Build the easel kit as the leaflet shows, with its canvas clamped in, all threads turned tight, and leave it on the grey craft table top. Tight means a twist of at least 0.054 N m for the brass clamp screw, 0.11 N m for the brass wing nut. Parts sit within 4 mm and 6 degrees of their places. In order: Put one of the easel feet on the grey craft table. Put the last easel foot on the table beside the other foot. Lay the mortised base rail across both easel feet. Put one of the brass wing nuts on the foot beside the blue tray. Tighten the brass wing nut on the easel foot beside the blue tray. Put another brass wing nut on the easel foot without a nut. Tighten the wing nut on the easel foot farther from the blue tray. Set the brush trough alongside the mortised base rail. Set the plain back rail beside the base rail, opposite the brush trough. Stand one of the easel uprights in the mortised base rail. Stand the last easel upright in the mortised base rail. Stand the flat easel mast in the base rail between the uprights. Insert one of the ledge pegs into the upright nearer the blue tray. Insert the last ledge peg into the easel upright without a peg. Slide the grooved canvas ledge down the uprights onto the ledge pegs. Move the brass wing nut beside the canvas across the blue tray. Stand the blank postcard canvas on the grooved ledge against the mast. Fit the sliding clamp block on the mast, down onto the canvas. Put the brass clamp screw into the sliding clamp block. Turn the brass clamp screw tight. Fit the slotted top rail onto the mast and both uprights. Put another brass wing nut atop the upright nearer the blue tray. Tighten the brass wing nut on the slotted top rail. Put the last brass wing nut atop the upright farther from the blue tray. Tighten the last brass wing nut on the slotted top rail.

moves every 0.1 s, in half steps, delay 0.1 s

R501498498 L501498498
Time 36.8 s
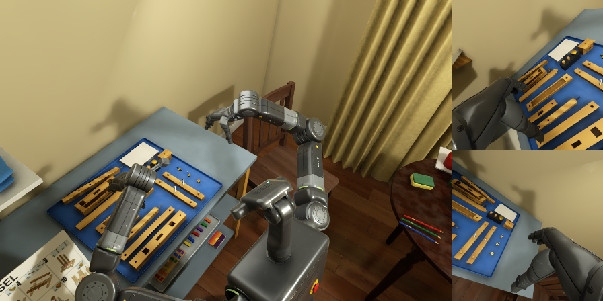C546 R504709476500600500425500566096t515488623i521606624m504606625r487607622l472604602e590700473 L431727414500600500575500434096t515512623i521394624m504394625r487393622l472396602e430710327

E510499
E534495
E567490
E599485
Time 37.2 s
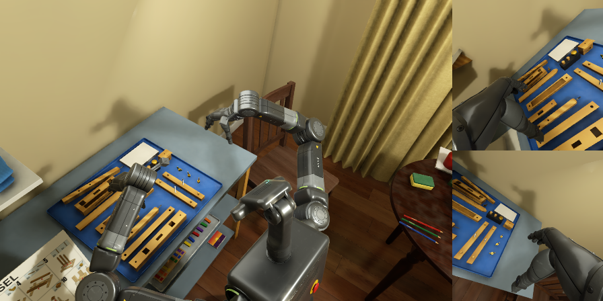C546 R504709476500600500425500566096t515488623i521606624m504606625r487607622l472604602e590700473 L431727414500600500575500434096t515512623i521394624m504394625r487393622l472396602e430710327

E620482
E627481
E616482
E591486
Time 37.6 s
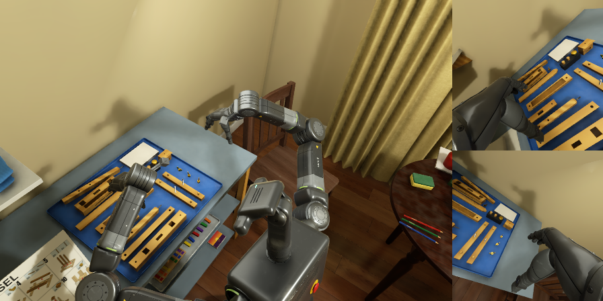C546 R504709476500600500425500566096t515488623i521606624m504606625r487607622l472604602e590700473 L431727414500600500575500434096t515512623i521394624m504394625r487393622l472396602e430710327

E555492
hold
hold
hold
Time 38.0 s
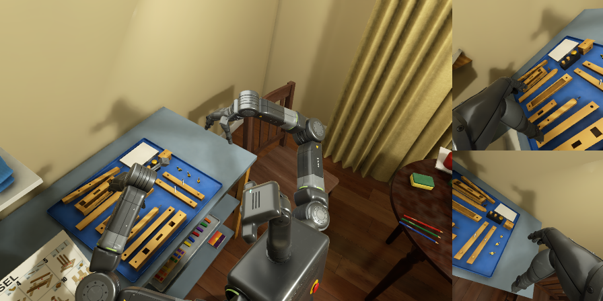C546 R504709476500600500425500566096t515488623i521606624m504606625r487607622l472604602e590700473 L431727414500600500575500434096t515512623i521394624m504394625r487393622l472396602e430710327

hold
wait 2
L529468471
L553444449
R502496496 L548450455
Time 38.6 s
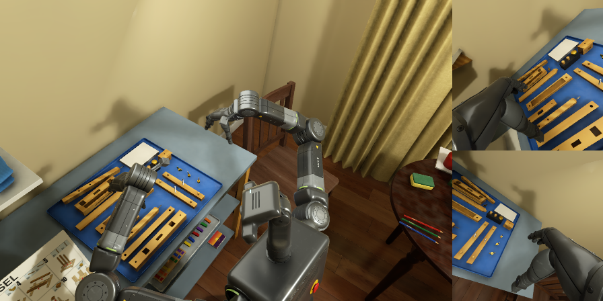C546 R504709476500600500425500566096t515488623i521606624m504606625r487607622l472604602e590700473 L433726413500600500575499434096t515512623i521394624m504394625r487393622l472396602e430710327

L520480480
hold
hold
hold
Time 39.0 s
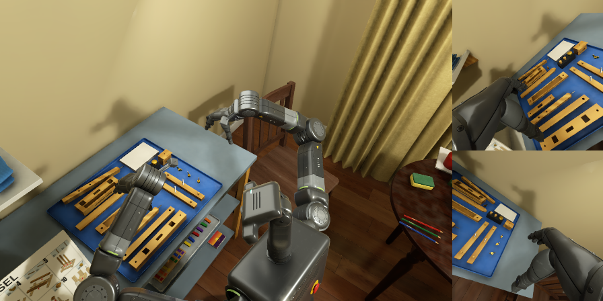C546 R504709476500600500425500566096t515488623i521606624m504606625r487607622l472604602e590700473 L439720407500600500575500434096t515512623i521394624m504394625r487393622l472396602e431707325

hold
L504496496
L504494496
L504494496
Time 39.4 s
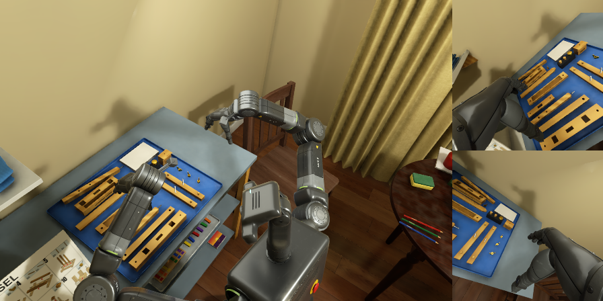C546 R504709476500600500425500566096t515488623i521606624m504606625r487607622l472604602e590700473 L439720407500600500575500434096t515512623i521394624m504394625r487393622l472396602e431707325

hold
hold
hold
B500503505
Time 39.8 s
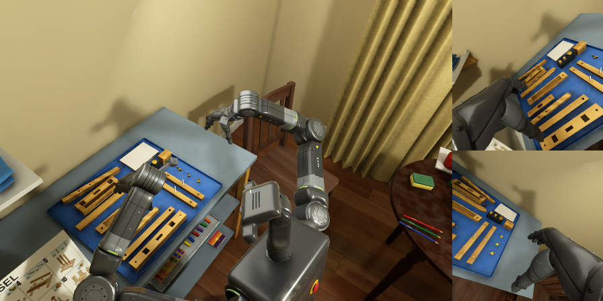C546 R504709476500600500425500566096t515488623i521606624m504606625r487607622l472604602e590700473 L439719407500600500575500434096t515512623i521394624m504394625r487393622l472396602e431706325

B499512519
B499523538
B498532553
B497537561
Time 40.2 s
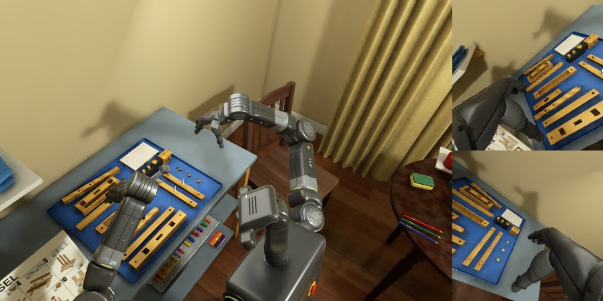C546 R491709467500600499420500560096t515488623i521606624m504606625r487607622l472604602e580700471 L431719393500600499580500440096t515512623i521394624m504394625r487393622l472396602e429706314

B497538562
B497534557
B498526545
B499515527
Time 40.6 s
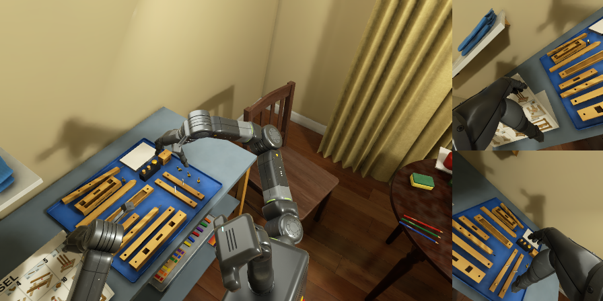C546 R461709439501600500411500545096t515488623i521606624m504606625r487607622l472604602e548700460 L415720356500600500589500455096t515512623i521394624m504394625r487393622l472396602e427706279

hold
hold
hold
hold
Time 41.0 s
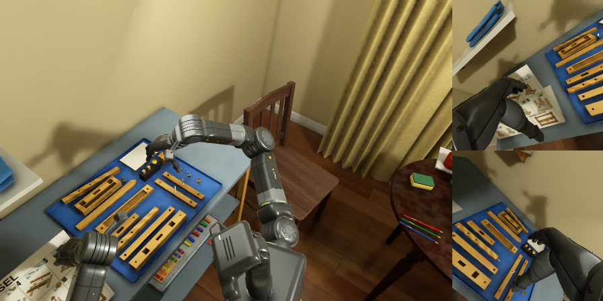C546 R457709436500600500410500543096t515488623i521606624m504606625r487607622l472604602e540700456 L414719351500600500590500457096t515512623i521394624m504394625r487393622l472396602e428706270

hold
hold
hold
hold
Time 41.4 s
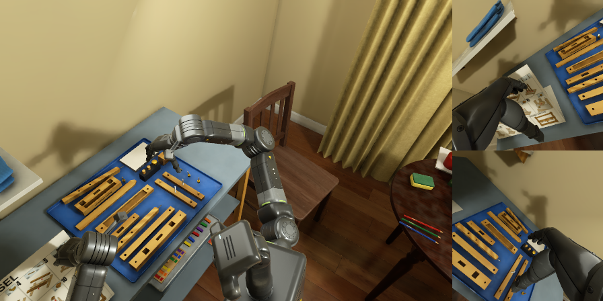C546 R457709435500600500410500543096t515488623i521606624m504606625r487607622l472604602e540700456 L413719351500600500590500457096t515512623i521394624m504394625r487393622l472396602e428706270

hold
hold
Ri501500500m501500500r500484501l500495502
Ri502500500r500456492l502471507
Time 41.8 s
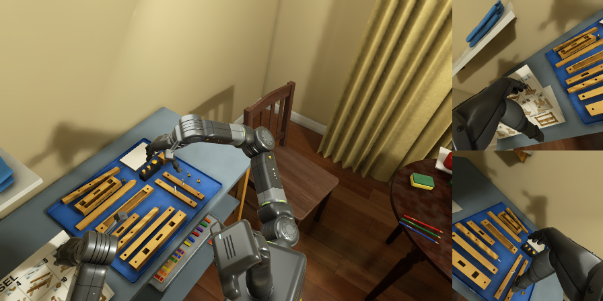C546 R457709435500600500410500543096t515488623i521606624m504606625r487607622l472604602e540700456 L413719351500600500590500457096t515512623i521394624m504394625r487393622l472396602e428706270

Ri502500500m502500500r502438465l506442491
Rr503454448l507442463
Rl505469455
Rr501497481l501494468
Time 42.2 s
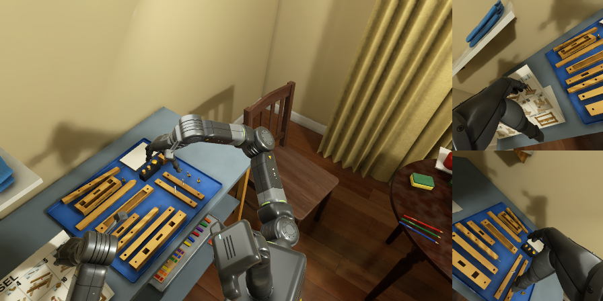C546 R457709435500600500410500543096t515488623i523606624m506606625r490540579l479539581e540700456 L413719351500600500590500457096t515512623i521394624m504394625r487393622l472396602e428706270

hold
R501498496t500501500i500495501m500498500r500500496l500500495
R494504489494502501500t500507501i500490501m500493500
R484512477485506503500t500512501i501486501m500488500
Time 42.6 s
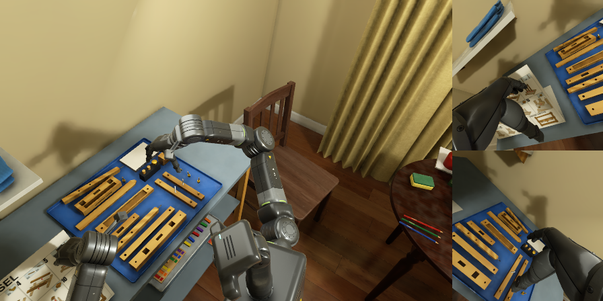C546 R457709435500600500410500543096t515489623i523602625m506605625r490540568l479539560e540700456 L413719351500600500590500457096t515512623i521394624m504394625r487393622l472396602e428706270

R465526457470510507500t500515501i501488500m500488500
R449536437458516508500t500513500i500489500m500488500
R439548423447520510500t500513500i500489500m500488500
R434552416443520512500t500514500i500488500m500488500
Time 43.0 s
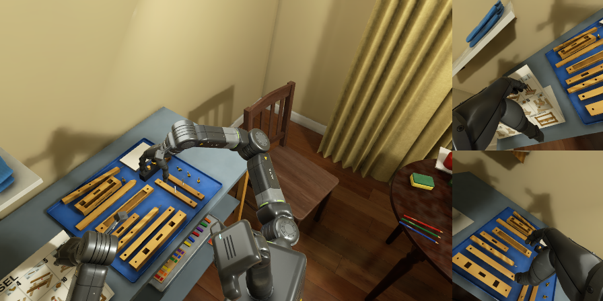C546 R449715425495597477413507550067t515506624i524586626m506590625r490540567l478539559e536703456 L413719351500600500590500457096t515512623i521394624m504394625r487393622l472396602e428706270

R435554414443520512500t500513500i500489500m500488500
R433556414441522513500t500511500i500489500m500488500e469544500
R433556414441522513500t500508500i500494500m500490500
R433558414441522513500t500502500i500496500m500495500
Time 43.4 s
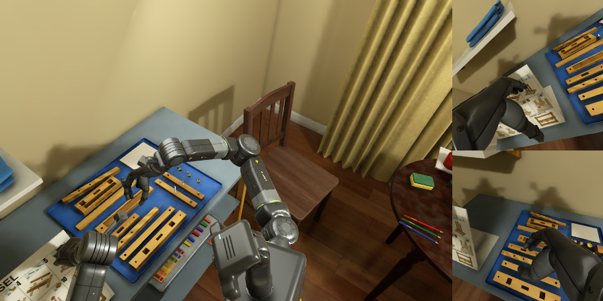C546 R434726407481580442420522556037t515521624i524571626m506574625r490540567l478539559e529711456 L413720351500600500590500457096t515512623i521394624m504394625r487393622l472396602e428706270

R435558412441522511500t500502500m500497500
R434560410441522511500t500504499i500496499m500497499r500501499
R437556413443522512500t500501500i500500499m500499500
R438556417447520512500i500501500
